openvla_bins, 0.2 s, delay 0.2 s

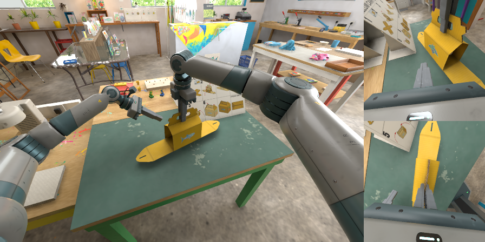R 3 -12 676, 0 76 65, 53 55 -64, 3. L -119 -14 765, 76 39 52, 17 65 -74, 0. Base. Head 10 40. Camera 613, 0 -76 -65

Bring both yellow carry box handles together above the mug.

135 137 117 129 107 110 3 143 130 132 128 134 136 0 128 128 128 128 128
